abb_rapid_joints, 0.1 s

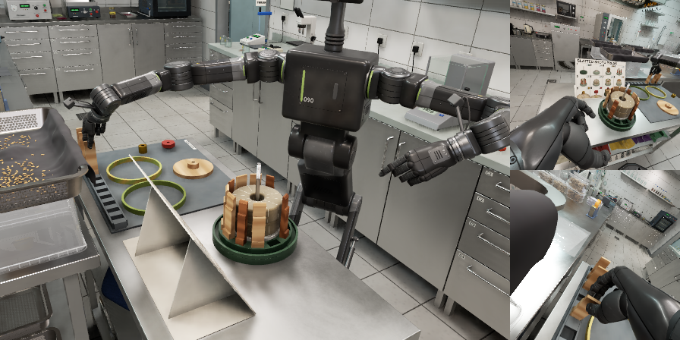R joints 77 58 -77 51 44 -96 117, 474 -671 149, 11 -14 -98, -55 -84 5, 7, tips 15 36 125, 24 58 126, 7 57 126, -10 40 66, -22 40 60. L joints 82 75 -75 86 138 -71 -8, 431 316 293, -35 -62 -70, -87 49 0, 43, tips 15 -7 124, 15 -86 125, 6 -44 74, -10 -40 66, -22 -39 59. Torso joints 372. Base. Camera 1427 405 741, -81 -38 -45, -45 89 5
T_ROB_R: MoveAbsJ [77.0,57.7,-77.3,50.6,43.7,-96.3,117.5], vmax, fine, tool0;
T_ROB_R: g_MoveTo 6.6;
T_ROB_R: Set_thumb [15.3,36.0,125.2];
T_ROB_R: Set_index [23.9,57.8,125.6];
T_ROB_R: Set_middle [6.6,57.3,126.0];
T_ROB_R: Set_ring [-10.0,40.0,65.8];
T_ROB_R: Set_little [-21.6,39.5,59.5];
T_ROB_L: MoveAbsJ [82.4,75.1,-75.3,86.5,137.8,-71.4,-8.2], vmax, fine, tool0;
T_ROB_L: g_MoveTo 43.1;
T_ROB_L: Set_thumb [15.1,-6.8,124.0];
T_ROB_L: Set_index [15.1,-86.2,125.3];
T_ROB_L: Set_middle [6.2,-43.6,74.1];
T_ROB_L: Set_ring [-10.0,-40.3,65.7];
T_ROB_L: Set_little [-21.6,-38.9,59.4];
Set_torso [371.5];
Set_base [0.0,0.0,0.0];

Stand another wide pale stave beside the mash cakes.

T_ROB_R: MoveAbsJ [78.7,58.3,-76.8,52.0,43.2,-98.4,116.6], vmax, fine, tool0;
T_ROB_R: g_MoveTo 0.0;
T_ROB_R: Set_thumb [16.2,47.0,122.2];
T_ROB_R: Set_index [23.7,55.5,125.4];
T_ROB_R: Set_middle [5.6,52.3,124.0];
T_ROB_R: Set_ring [-10.1,40.8,65.1];
T_ROB_R: Set_little [-20.6,39.5,58.5];
T_ROB_L: g_MoveTo 42.7;
T_ROB_L: Set_thumb [15.1,-6.9,124.0];
T_ROB_L: Set_index [15.2,-86.1,125.3];
T_ROB_L: Set_middle [6.2,-43.6,74.2];
T_ROB_L: Set_ring [-10.0,-40.3,65.5];
T_ROB_L: Set_little [-21.4,-38.9,59.5];
